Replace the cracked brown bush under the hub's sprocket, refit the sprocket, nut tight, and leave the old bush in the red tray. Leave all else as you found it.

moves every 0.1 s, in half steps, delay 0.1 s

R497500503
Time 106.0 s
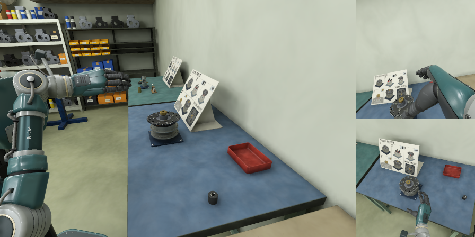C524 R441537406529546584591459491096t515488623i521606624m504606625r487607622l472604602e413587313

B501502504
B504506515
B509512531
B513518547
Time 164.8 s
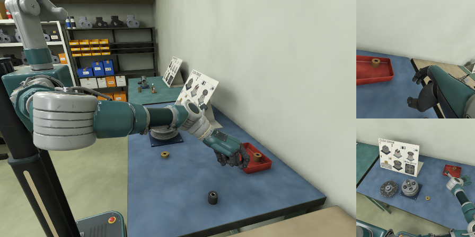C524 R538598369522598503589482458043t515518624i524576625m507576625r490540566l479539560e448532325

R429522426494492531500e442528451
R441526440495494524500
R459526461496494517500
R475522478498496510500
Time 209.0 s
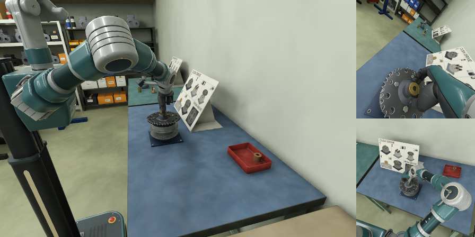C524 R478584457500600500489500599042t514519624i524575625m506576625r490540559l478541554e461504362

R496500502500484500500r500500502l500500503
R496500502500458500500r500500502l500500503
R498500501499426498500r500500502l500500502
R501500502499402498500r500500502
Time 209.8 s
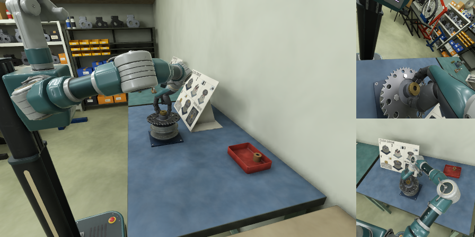C524 R478584457500600500412500548043t515518624i524576625m506576625r490541565l479540559e470521373

R496500502497382499500
R496500502497382499500e496506600
R496498502497382499500
R496498502498382496500
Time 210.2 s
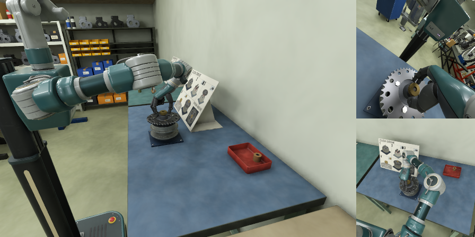C524 R478584457499600501405500470043t515518624i524576625m506576625r490540566l478539560e471524393

R496498502498382496500e480470565
R496500502498382496500e474446555
R496498502497382497500e472438541
R496498502497382497500
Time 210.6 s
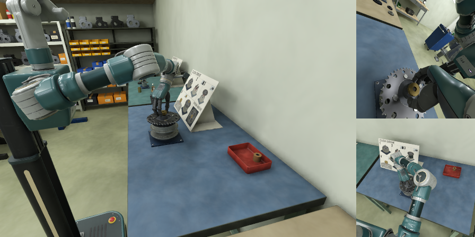C524 R478585457500600501456501410043t515518624i524576625m506576625r490540566l478539560e468519405

R498498501499382498500
R498500501499382498500e492468477
R500498500499382498500
R498498501499382498500
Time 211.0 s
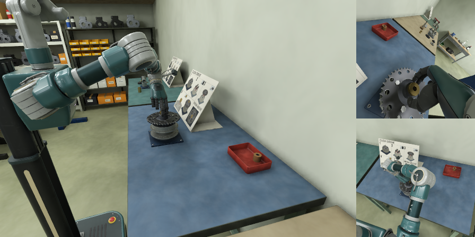C524 R478585457500600500545500411043t515518624i524576625m506576625r490540566l478539560e465509403

R496498502500382500500
R496498500500384500500
R497498499499384498500
R498498501499384498500
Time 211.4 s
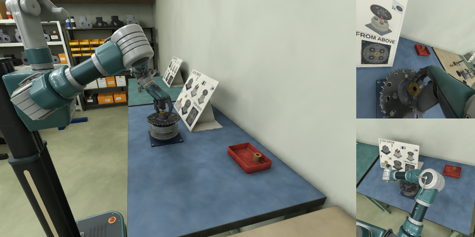C524 R478584457499600500592501461043t515518624i524576625m506576625r490540566l478539560e465506393

R498500501499382498500
R498500501500382500500i500499500m500499500
R497500499500388500500t500506500i500494500m500494500
R498498501502396499500t500511500i500489500m500489500e486524408
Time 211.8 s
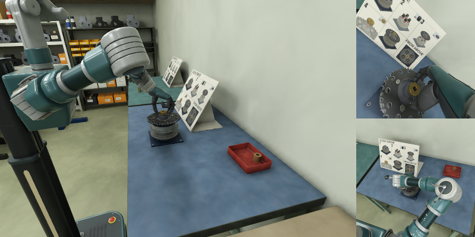C524 R478584457500600499591501541043t515518624i524576625m506576625r490540566l478539560e465508372

R498498501502404499500t501504500i500498500m500498500l500500499e483512431
R501498502502416499500t501507499i499497499m500497499r500501498l501501498
R499498503503442501500t501512497i499495498m500495497r500500497l501500497
R501500502501494502500t500514496i499493498m500493497l501501497
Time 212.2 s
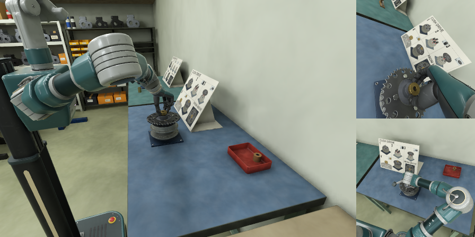C524 R478584457501600500550500587031t516524624i524571625m506571625r490540565l479539559e463511357

R499500503501544502500t499515496i499491498m500492497r500500497e497472523
R499500503500580500500m500493498r500500497l501500498
R499500503500596500500l500500498
R498500501500606500500t501515497i499493499r500500497l500500498e511472585
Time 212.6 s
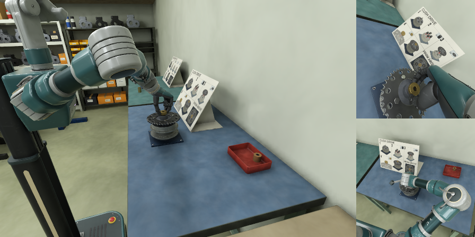C524 R478584457500600500574500567029t514525624i524569625m506569624r490540561l479540556e463508361

R498500501501614502500l500500498
R498500501500618500500
R498500501500620500500r500501497l500501498e500488616
R498500501498620501500
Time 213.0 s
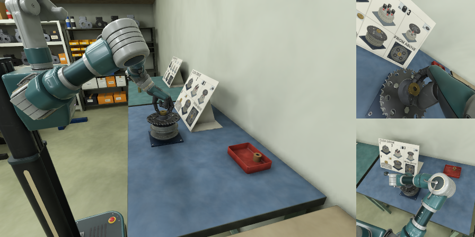C524 R478584457500600501600500496029t514525624i524569625m507569625r490540559l479540553e464504379

R497502499498620501500
R497502499500618500500r499501499l500501499e497520584
R497502499500618500500
R497502499501618502500
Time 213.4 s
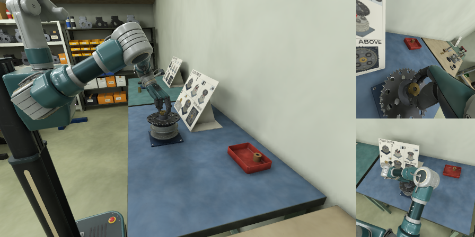C524 R478584458501600501565500424029t514525624i524569625m507569625r490541557l478541552e464505399

R497502497499618503500r500502499
R497502497501618502500e506532530
R495502498501618502500
R495502498500618500500
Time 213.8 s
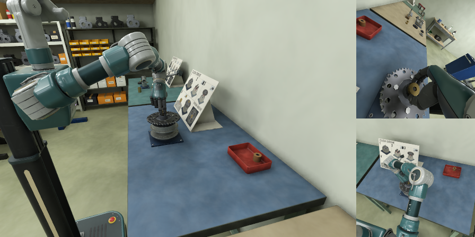C524 R478584458500600500489500401029t514525624i524569625m507569625r490543556l478542551e464511408

R497502497501620502500t503516496m499494499
R499502498501620502500
R501502497502620499500t508516496m499496499
R502502495502620499500t511515496i499493498m500498499
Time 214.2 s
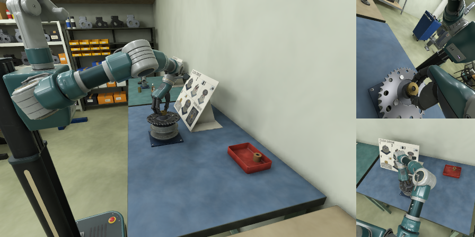C524 R478584458500600499420499440025t508527623i524569625m506566624r490543556l478542551e467516405

R501500493502620499500t511512497i499494498
R502500490502606499500t506504500i500498500m500500501
R503498488502586499500t502497501i500501500m500501501
R503498486502554499500t504494502i500503501m500502501
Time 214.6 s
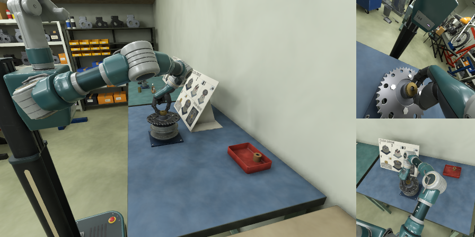C524 R477585459500600499401500510019t503532621i524567625m506565624r490543556l478542551e469517391

R502500488502526499500t506493502i500504500m500503500
Rt505497501i500504500m500503500
Rt504496500i500505500m500504499
Rt506493501i500505501m500507500r500499502l500498504
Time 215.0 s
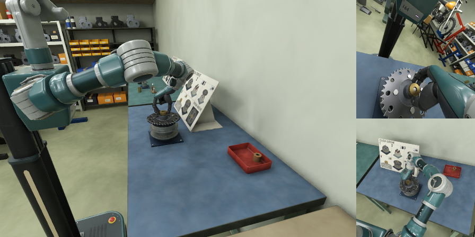C524 R478585457500600500404500528032t506523623i524572625m506569625r490543556l478542551e469516384

R498500501t507493500i500504500m501508500r500498506l500499503
Rt506496501m501505501r500498504l501498504
Rr500498506l501499504
R497498503m500499500r500499505l501499504
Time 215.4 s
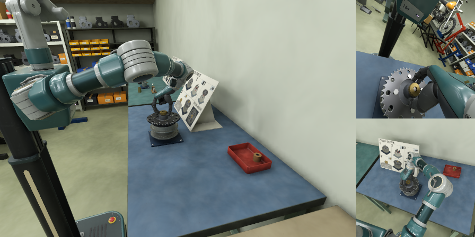C524 R478585457500600500404500528045t514517624i524576625m507577625r490541561l478540555e469516384

R498498505500500500500t501504500i500498500m500498500r500499505l500500504
R498498505500504500500t501509500i500492500m500492500r500500503
R499498503500508500500t501512500i500489500m500488500
R498498501500512500500t500512500i500489500m500488500
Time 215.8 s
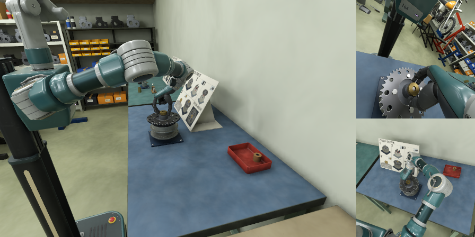C524 R478585458500600500404500529035t515522624i524572625m507572625r490540566l478539560e469516384

R496498502500514500500t500501499i499501500m500500499
R498500501500520500500t502513496i499497498m499496497r500500498l501500498
R498500501500528500500t504524492i498492497m499491495r500500497
R496498502500536500500t504528490i498488496m499489495l501500497
